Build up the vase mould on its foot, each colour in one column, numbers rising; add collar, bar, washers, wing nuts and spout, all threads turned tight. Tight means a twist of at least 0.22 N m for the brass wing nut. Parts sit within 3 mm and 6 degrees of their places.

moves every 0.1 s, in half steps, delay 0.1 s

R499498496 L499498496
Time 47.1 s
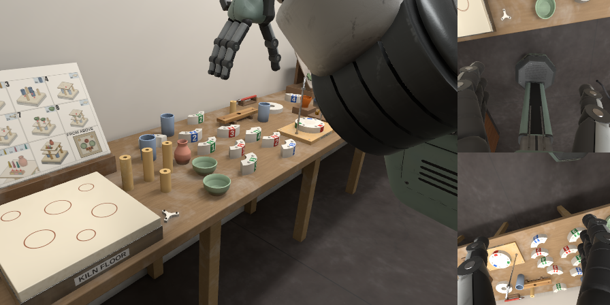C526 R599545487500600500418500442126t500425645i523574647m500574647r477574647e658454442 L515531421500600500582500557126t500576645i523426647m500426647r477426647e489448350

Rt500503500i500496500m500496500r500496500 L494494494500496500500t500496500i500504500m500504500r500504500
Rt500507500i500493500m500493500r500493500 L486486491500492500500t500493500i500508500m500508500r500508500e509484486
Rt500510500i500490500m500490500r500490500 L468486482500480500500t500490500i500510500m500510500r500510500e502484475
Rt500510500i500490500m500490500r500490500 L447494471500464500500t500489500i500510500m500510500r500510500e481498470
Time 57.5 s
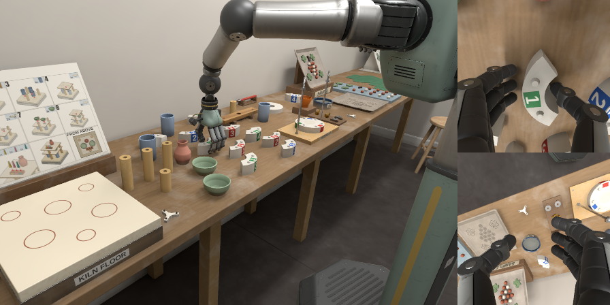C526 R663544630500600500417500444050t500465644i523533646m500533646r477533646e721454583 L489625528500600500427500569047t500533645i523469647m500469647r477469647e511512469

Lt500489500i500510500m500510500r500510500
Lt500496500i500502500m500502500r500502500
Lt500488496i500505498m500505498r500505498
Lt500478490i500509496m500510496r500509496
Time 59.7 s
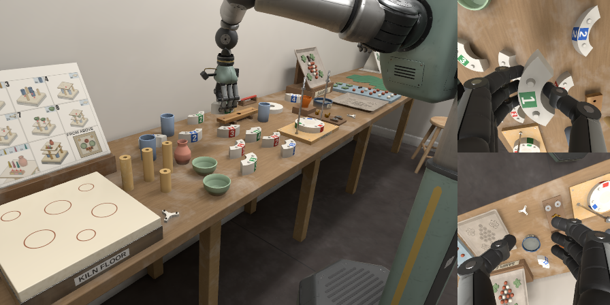C526 R663544630500600500417500444050t500465644i523533646m500533646r477533646e721454583 L504587537500600500455500589026t500521643i523479645m500476646r477481645e512494467

L580454549501552498500e518464551
L578456549499552497500t500474488m500520493r500514495e526448558
L580456549500552500500e532446560
L581456547500550500500
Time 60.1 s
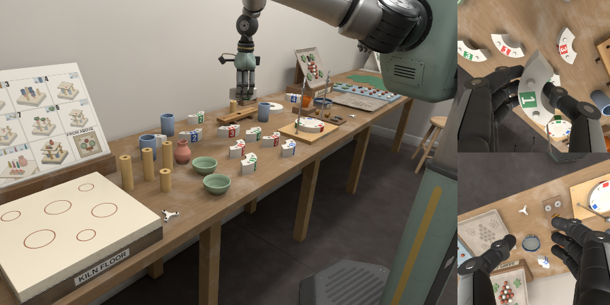C526 R663544630500600500417500444050t500465644i523533646m500533646r477533646e721454583 L521577548500600499493501600026t500521643i523479645m500477646r477481645e516485477

L580456549501552498500
L580454549501554498500
L579456547500552500500
L580456549500552500500e553456561
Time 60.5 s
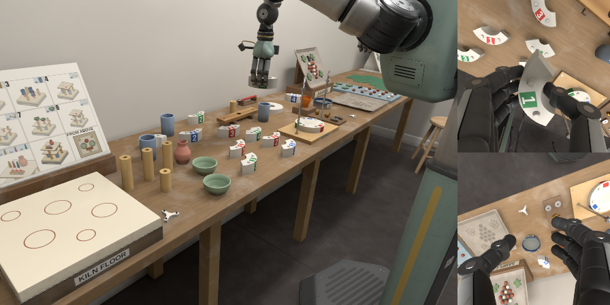C526 R664544630500600500417500444050t500465644i523533646m500533646r477533646e721454583 L539568559500600499533501594026t500521643i523480645m500477646r477481645e523477488

L578456549499550497500e561448555
L581454547499552497500e564454554
L577456546500552500500
L577456546500552500500
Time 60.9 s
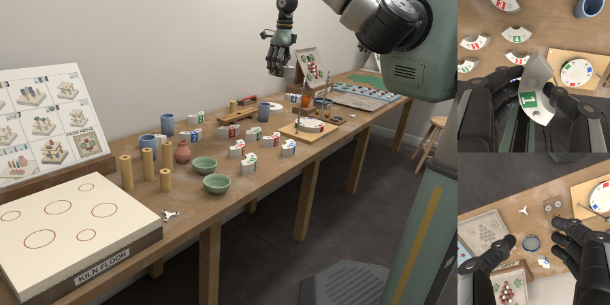C526 R664545630500600500417500444050t500465644i523533646m500533646r477533646e721454583 L556559570499600498567502574026t500521643i523480645m500477646r477481645e535466500

L579458547501552498500
L581460547501552498500
L577468546500550500500
L575488545500550500500
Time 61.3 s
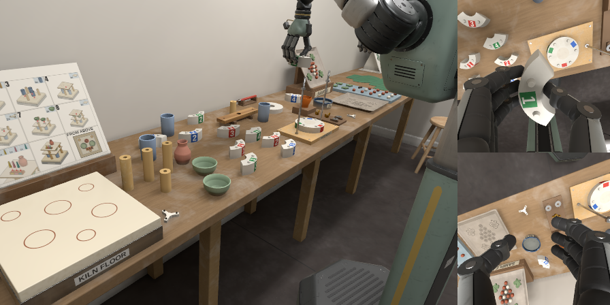C526 R664545630500600500417500444050t500465644i523533646m500533646r477533646e721454583 L574550581499600498591502542026t500521643i523480645m500477646r477481645e549461511

L569516539501546498500
L551554529501536498500
L528584516502520501500
L511600506502510501500
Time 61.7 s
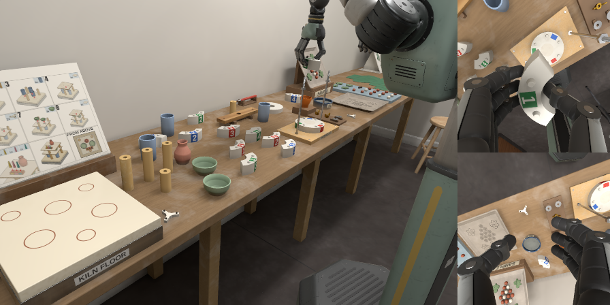C526 R664545630500600500417500444050t500465644i523533646m500533646r477533646e721454583 L587557589498600498599502513026t500521643i523480645m500477646r477481645e562462521

L503602499
L500604494
L500604494
L501602496
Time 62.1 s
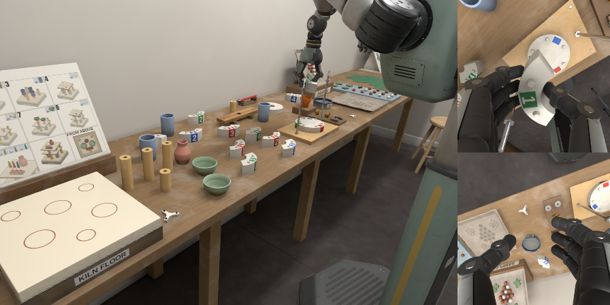C526 R664545630500600500417500444050t500465644i523533646m500533646r477533646e721454583 L588581590498600499599502510026t500521643i523480645m500477646r477481645e561475528

L499592496
L499568496t500474489m500520493
L499542496
L499518496
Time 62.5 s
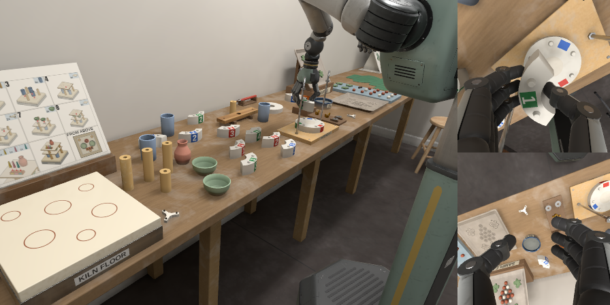C526 R664545630500600499417500444050t500465644i523533646m500533646r477533646e721454583 L588598590498600499599502510026t500521643i523480645m500477646r477481645e560487533

L499504496
Lt500474489i500513496m500519493
hold
Lt500475489r500512495
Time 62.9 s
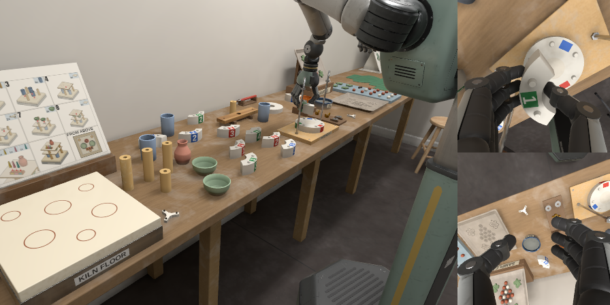C526 R664544630500600500417500444050t500465644i523533646m500533646r477533646e721454583 L588601590498600499599502511026t500522644i523480645m500477646r477482645e560489533

Lt500476490i500512496m500518494
L499496497m500517494
L497496497r500511496
hold
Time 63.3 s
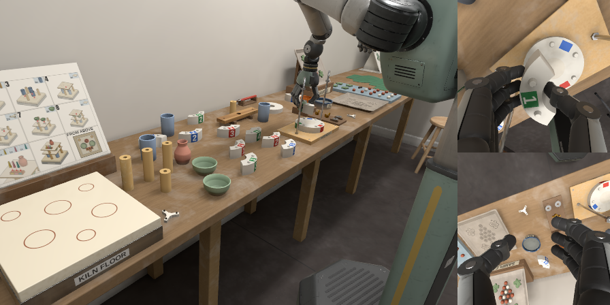C526 R664545630500600499417500444050t500465644i523533646m500533646r477533646e721454583 L588600590498600499599502511027t500522644i523480645m500478646r477482645e560489533

Lt500477490
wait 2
L496506494500500494500
L493518491501500490500
L493538491
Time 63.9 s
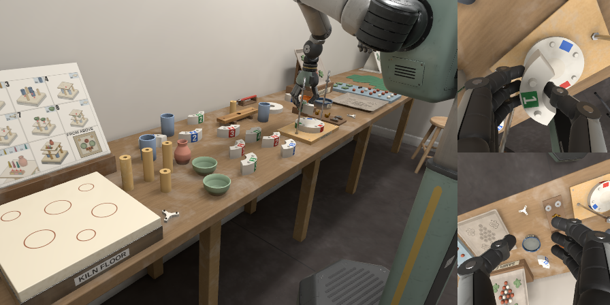C526 R664545630500600500417500444050t500465644i523533646m500533646r477533646e721454583 L588601589500600499599500510027t500522644i523480645m500478646r477482645e559489533

L496550492499500496500
L499544496
L499532497
L499520497
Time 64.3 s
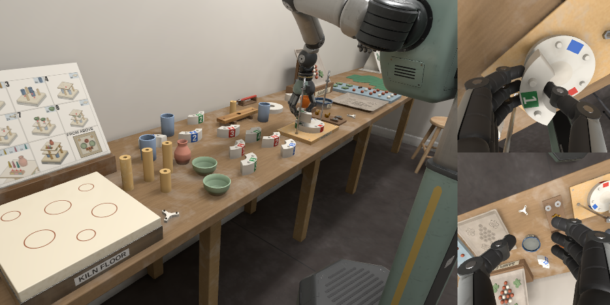C526 R664545630500600500417500444050t500465644i523533646m500533646r477533646e721454583 L586611589504600499599496511027t500522644i523480645m500478646r477482645e557496533

L499514496
L499506496
hold
hold
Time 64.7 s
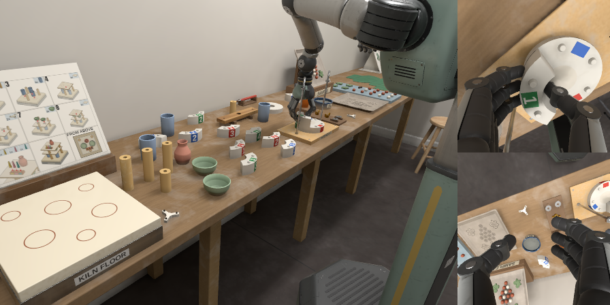C526 R664544630500600500417500444050t500465644i523533646m500533646r477533646e721454583 L586614589504600499599496510027t500522644i523481645m500478646r477482645e557499534

hold
L499500497t500488496i500506499m500509498r500506498
Lt500501500i500501500m500501500r500501500
Li500499500m500499500r500499500
hold
Lt500499500i500499500m500499500r500499500
Lt500500499i500498500m500499500r500498500
Lt500505500i500494500m500495500r500494500
Lt500507500i500493501m500493500r500492501
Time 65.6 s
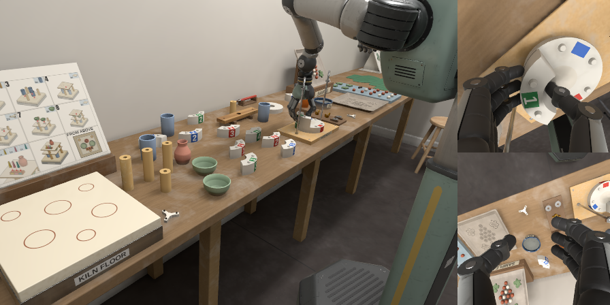C526 R664545630500600500417500444050t500465644i523533646m500533646r477533646e721454583 L586614589504600499599496510032t500525644i523478645m500476646r477480645e557499534

Lt500507500i500494501m500495500r500493501
Lt500504500m500498500r500495501
Lt500501501
hold
hold
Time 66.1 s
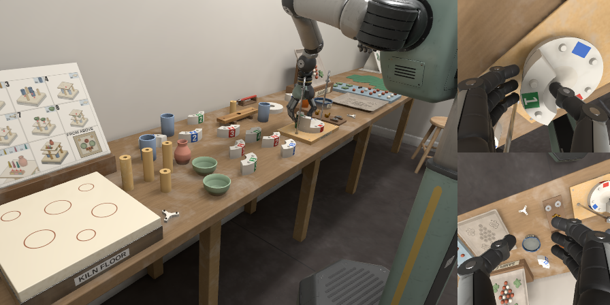C526 R664545630500600500417500444050t500465644i523533646m500533646r477533646e721454583 L586615589504600499599496511043t500531645i523472646m500470646r477472646e557499534

L501482498t500502500i500497500m500498500r500496500
L501460498
L499432497
L497406497500498500500
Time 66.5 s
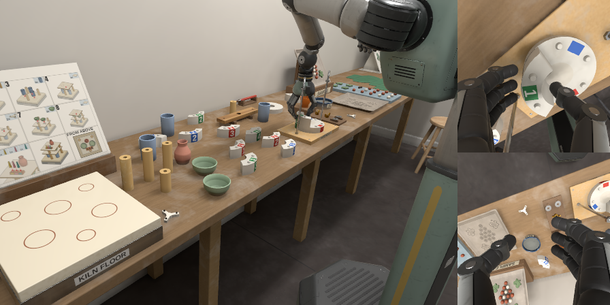C526 R664545630500600499417500444050t500465644i523533646m500533646r477533646e721454583 L586609589504600499599496511046t500532645i523470646m500469646r477469646e557496533

L492396493500494500500
L486394493500488500500
L472396490500478500500
L458404485500468500500
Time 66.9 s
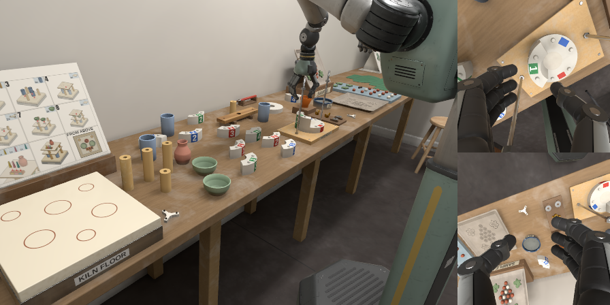C526 R664545630500600499417500444050t500465644i523533646m500533646r477533646e721454583 L585589588503600500599497515047t500533645i523469646m500469646r477468646e554482527

L443430480499458502500
L436460477499450502500
L431486478498446499500
L430504477500446500500
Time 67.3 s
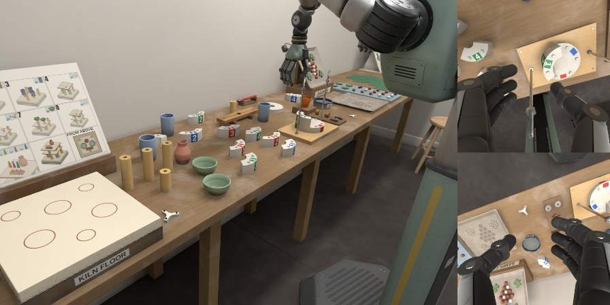C526 R664544630500600500417500444050t500465644i523533646m500533646r477533646e721454583 L572573584503600501587497549047t500533645i523469646m500469646r477468646e546475518

L434518477499448502500
L435526475499446502500
L435530473499446502500
L439530468500446500500
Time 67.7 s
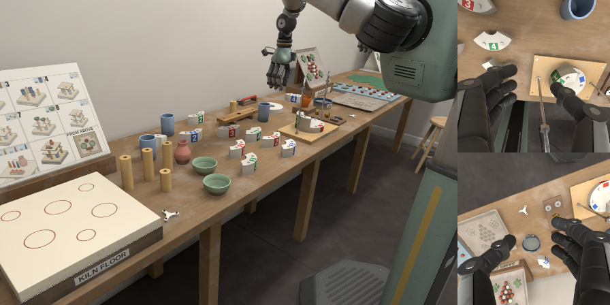C526 R664545630500600499417500444050t500465644i523533646m500533646r477533646e721454583 L557578580502600501560498580047t500533645i523469646m500469646r477468646e537479512

L442530465500446500500
L445530464499446502500
L448530461499446502500
L452530456499448502500
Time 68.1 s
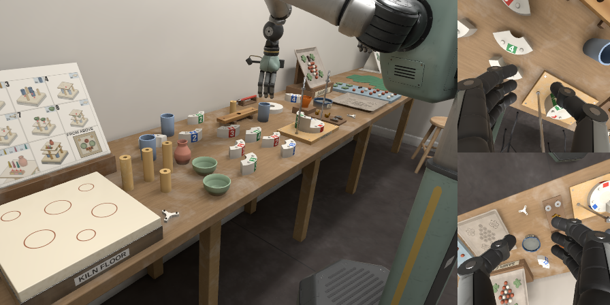C526 R664544630500600500417500444050t500465644i523533646m500533646r477533646e721454583 L544585573501600502523498597047t500533645i523469646m500469646r477468646e528485505

L453530452499446502500e471520462
L458528449500446500500
L462530446500446500500
L463530442499446502500
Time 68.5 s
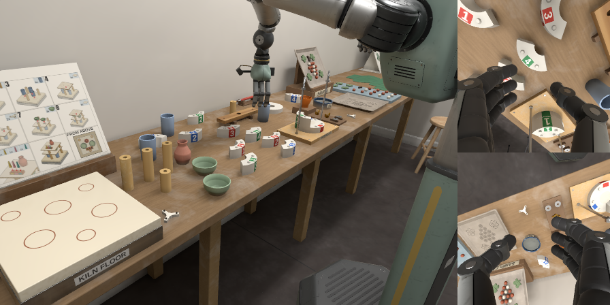C526 R664544630500600499417500444050t500465644i523533646m500533646r477533646e721454583 L536591564501600502487498599047t500533645i523469646m500469646r477468646e521490496

L468530440499446502500
L471530437500448500500
L473530433500446500500
L475528432498446499500
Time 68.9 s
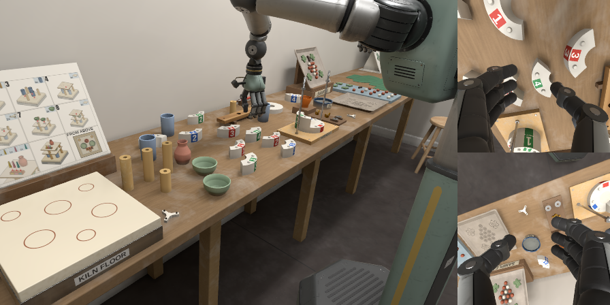C526 R664544630500600500417500444050t500465644i523533646m500533646r477533646e721454583 L527599549500600501444499583047t500533645i523469646m500469646r477468646e515496484

L475528432498446499500e484518448
L474530434500448500500e488514449
L476530434500448500500e490520450
L478526437499450502500
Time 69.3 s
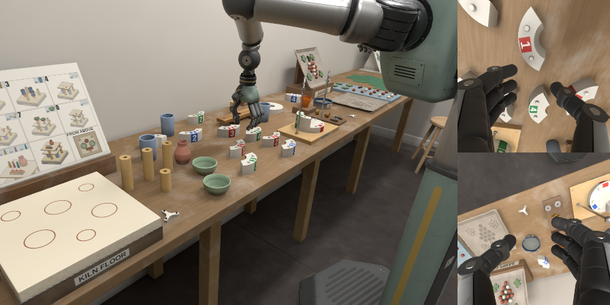C526 R664544630500600500417500444050t500465644i523533646m500533646r477533646e721454583 L521606535500600501415500553047t500533645i523469646m500469646r477468646e511500471

L481520451499462502500
L489514466500476500500
L496504486500490500500
hold
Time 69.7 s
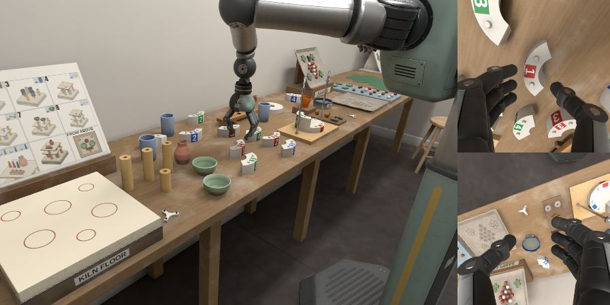C526 R663544630500600500417500444050t500465644i523533646m500533646r477533646e721454584 L518610526500600501405500530047t500533645i523469646m500469646r477468646e510504461

hold
L502498501500500500500
L501500498
L504512499
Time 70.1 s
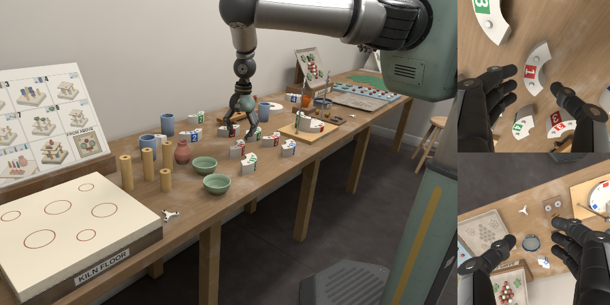C526 R664544630500600500417500444050t500465644i523533646m500533646r477533646e721454584 L518610526500600500405500530047t500533645i523469646m500469646r477468646e510504461

L506528502500498500500
L508550503
L506564500
L503556499
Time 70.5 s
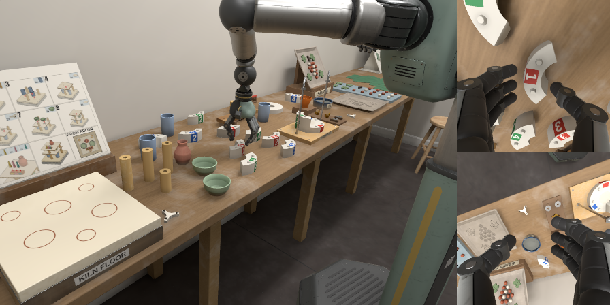C526 R664544630500600500417500444050t500465644i523533646m500533646r477533646e721454584 L519618527500600500404500529047t500533645i523469646m500469646r477468646e510507464

L501534498
L501516496
hold
hold
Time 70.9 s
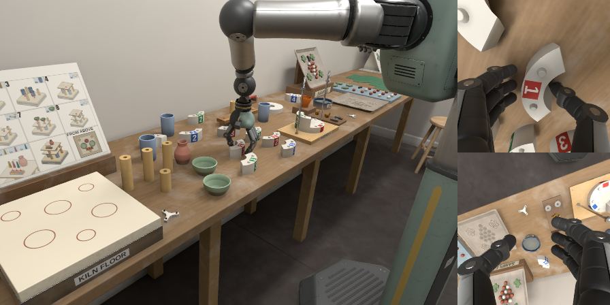C526 R663544630500600500417500444050t500465644i523533646m500533646r477533646e721454584 L519625527500600500404500529047t500533645i523469646m500469646r477468646e510512466

Lt500498500i500501500m500501500r500501500
Lt500495500i500505500m500505500r500505500
Lt500491500i500508500m500508500r500508500
Lt500489500i500510500m500510500r500510500
Lt500498499i500500501m500499500r500500501
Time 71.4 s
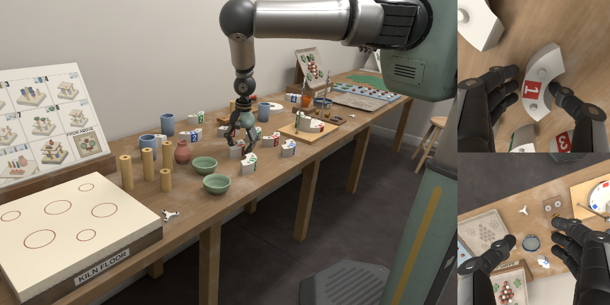C526 R663544630500600500417500444050t500465644i523533646m500533646r477533646e721454584 L519625527500600500404500529039t500529645i523473646m500472646r477472646e510512466

Lt500492497i500503499m500503499r500503499
Lt500482493i500508498m500508498r500507498
Lt500471487i500515495m500515496r500515495
Lt500473487i500514495m500517495r500514496
